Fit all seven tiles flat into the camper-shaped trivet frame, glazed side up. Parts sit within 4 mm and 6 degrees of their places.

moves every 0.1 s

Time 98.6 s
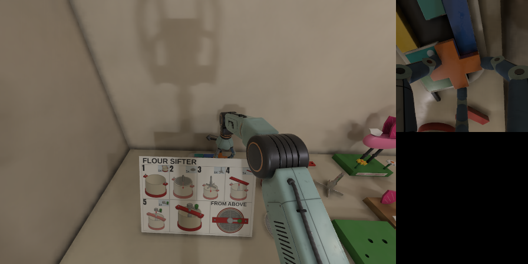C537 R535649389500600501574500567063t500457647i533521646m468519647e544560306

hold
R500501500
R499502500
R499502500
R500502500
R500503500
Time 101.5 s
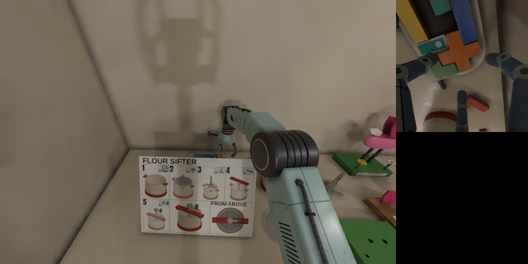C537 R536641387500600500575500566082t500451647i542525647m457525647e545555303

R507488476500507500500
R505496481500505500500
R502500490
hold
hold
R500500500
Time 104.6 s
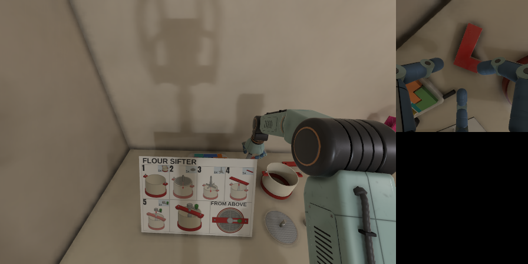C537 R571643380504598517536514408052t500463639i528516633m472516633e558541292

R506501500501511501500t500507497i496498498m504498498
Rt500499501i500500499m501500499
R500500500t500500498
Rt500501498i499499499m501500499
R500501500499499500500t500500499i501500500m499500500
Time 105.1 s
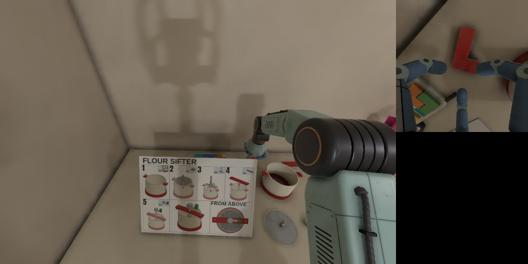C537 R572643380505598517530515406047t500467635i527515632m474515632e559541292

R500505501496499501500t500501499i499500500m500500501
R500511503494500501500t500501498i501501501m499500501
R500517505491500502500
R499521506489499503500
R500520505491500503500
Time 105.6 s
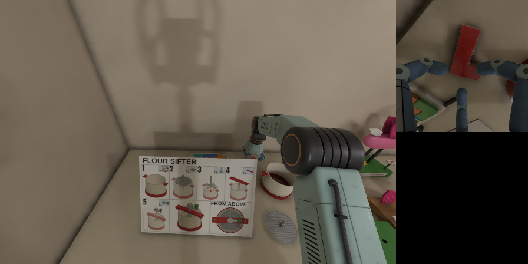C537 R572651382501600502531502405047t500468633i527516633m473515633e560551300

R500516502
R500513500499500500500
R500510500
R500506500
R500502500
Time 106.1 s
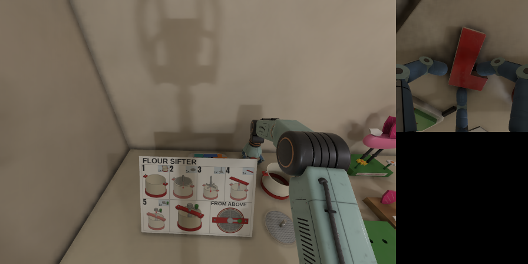C537 R572656382500600500530500405047t500468633i527516633m473515633e561556304

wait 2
R499500500t500504500i495497500m505498500
hold
Rm505498500
R500500499t500506500i495497500m504497500
Rt500506500i495497500m504497500
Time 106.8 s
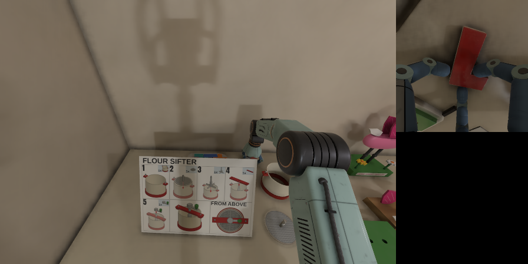C537 R572656382500600500530500405037t500472633i523513633m478513633e561556303

Ri495497500m504497500
Rt500500499i498499499m502499499
Rt500501498i496497497m505498497
Rt500504497i493496495m507496495
hold
Rt500504498m506497497
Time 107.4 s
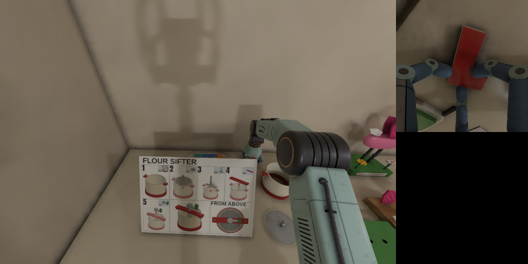C537 R572656382500600500530500405032t500475633i521511633m480511632e561556303

hold
hold
R500496500
R500492500
R500486500
R499480500
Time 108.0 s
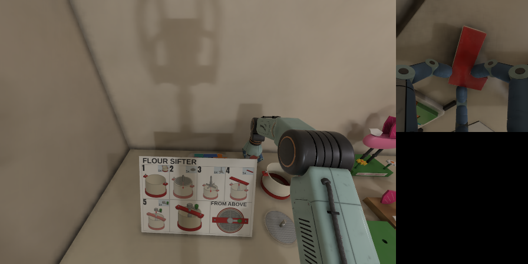C537 R572652382500600500530500405032t500475633i521511633m480511632e561555302

R496470500501496500500
R492463500502489500500
R485472499504479499500
R479487498506471498500
R476494499507468497500
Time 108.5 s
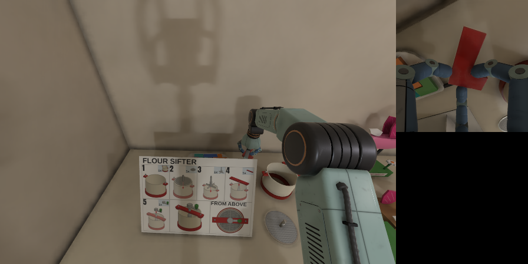C537 R564639382501600508562505421032t500475633i520511633m480511632e557546296

R475496499507467497500
R476497499507467496500
R476497499507466496500
R475497499505467496500
R475498499504467495500
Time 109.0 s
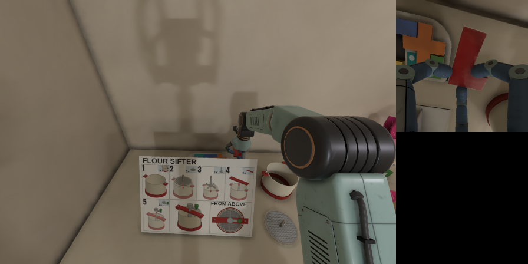C537 R552638382500598519594506468032t500475633i520511633m480511632e552539290

R475499499503466495500
R476499500501466495500
R474500500500466495500
R475501500499466495500
R475501500497466495500
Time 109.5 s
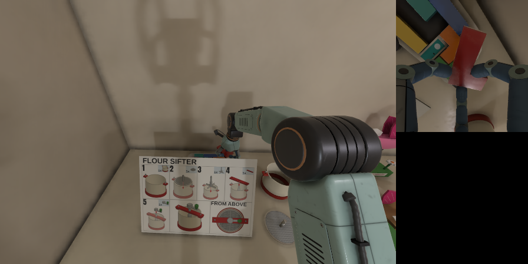C537 R538638381497598520595496531032t500475633i520511633m480511632e547539290

R475502500496466495500
R475503500495467495500
R476502500494468495500
R476503500493467495500
R475505501493466495500
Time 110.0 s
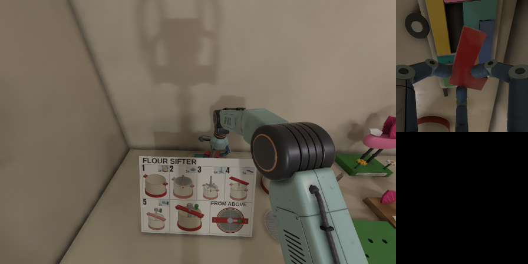C537 R524639381498600508557495582032t500475633i520511633m480511632e541546296

R478513501494471497500
R483520501496477499500
R490522500497486500500
R497517500499495500500t500503498m507498496
R500510500
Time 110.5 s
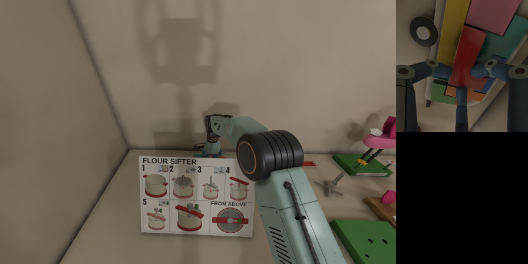C537 R517649381500600500524500597032t500475632i521511633m480511632e536555301

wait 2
R500500500
hold
R500502500500502501500
R501504500500503501500
R501504500500502501500
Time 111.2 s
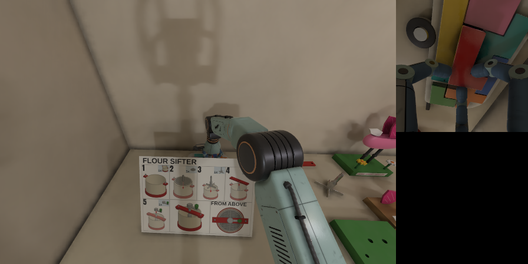C537 R517650381499600500526500597032t500475632i521511633m480511632e537555302

R500503500
R499504500
R499504500
R499503501
hold
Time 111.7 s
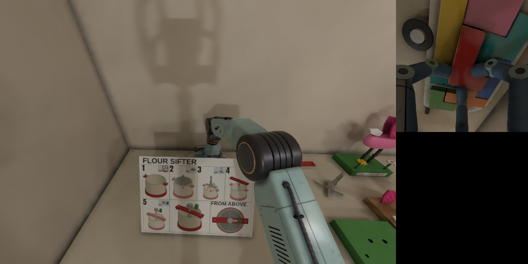C537 R517652381499600500527500596032t500475632i521511633m480511632e536556302

hold
hold
R499500500
R499501501501499500500
hold
R500501500
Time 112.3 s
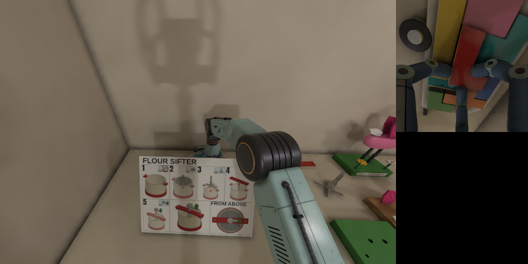C537 R517653382499600501526499597032t500475632i521511633m480511632e536556303

hold
Rt500503499i492497495m506498498
hold
hold
Rt500502499i496498497m503499498
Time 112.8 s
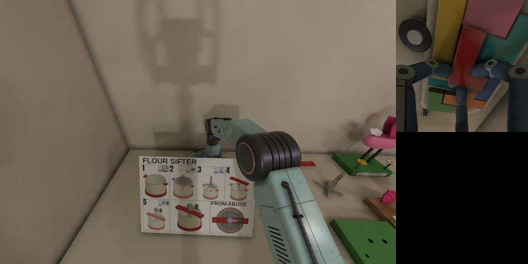C537 R517653381499600501526500596032t500475632i521511633m480511633e536556303

Rt500500499i500499500m501500500
Rt500498500i502501500m498501500
Rt500495500i504502500m496502500
Rt500495500i506504500m495503500
Ri504503500
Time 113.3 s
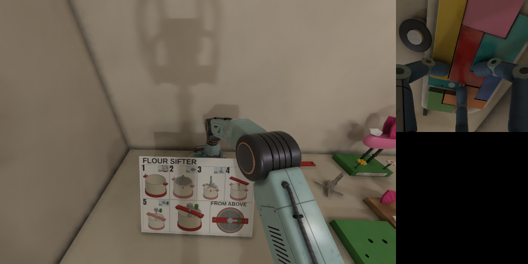C537 R517653382499600501526499596042t500470632i525514633m476514633e536556303

Rt500499500
hold
Rm499501500
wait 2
R500494500t500495506i511507513m489507513
R500486500t500481514i520512514m480512514
R500477499t500471512i525515510m474515510
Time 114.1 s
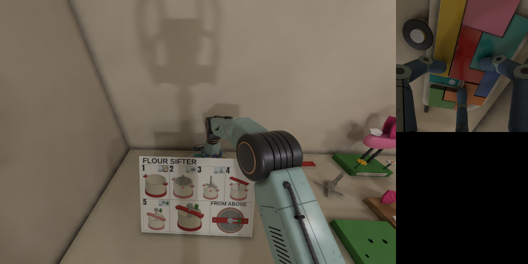C537 R517651382499600501526499596056t500466636i533519641m468518640e536555302

R500470499t500466507i531518503m466519503
R500457500t500469502i525514501
R500447500t500478500i517510499m484509499
R500441500t500489499
R501440499t500495499
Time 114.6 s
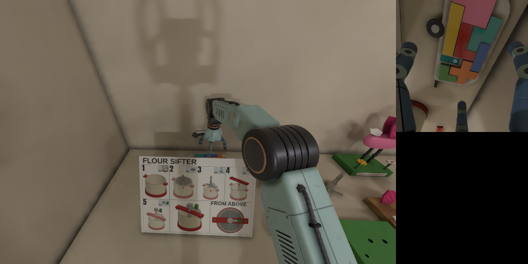C537 R517625382498600501526499596142t500419647i570540647m429541647e537548297

R502442497501500501500
R504443495505500502500t500499500
R510458489513500503500
R515472483520500505500
R515484481521500505500
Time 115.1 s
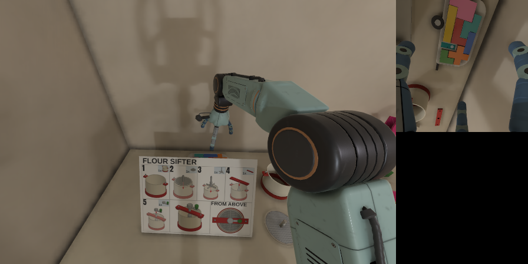C537 R520600378493598520527483595142t500418647i571541647m429541647e543530280

R512494485517500503500
R507499491511500502500
hold
R501500500
hold
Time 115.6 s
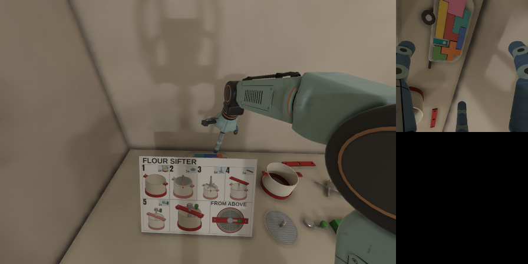C537 R524598374490592537528467590142t500418647i571541647m429541647e546522267

hold
hold
hold
hold
hold
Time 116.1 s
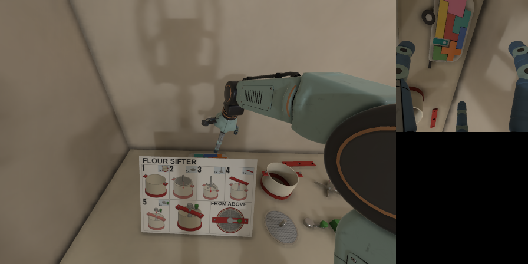C537 R524598374490593536528468591142t500418647i571541647m429541647e546522267

hold
hold
hold
hold
hold
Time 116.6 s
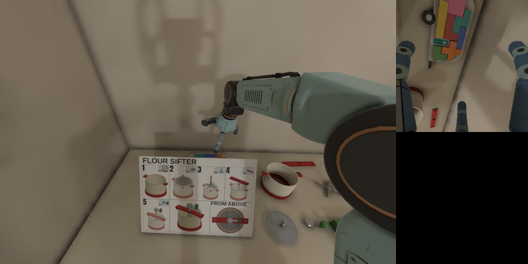C537 R524598374490593536528468591142t500418647i571541647m429541647e546522267

done
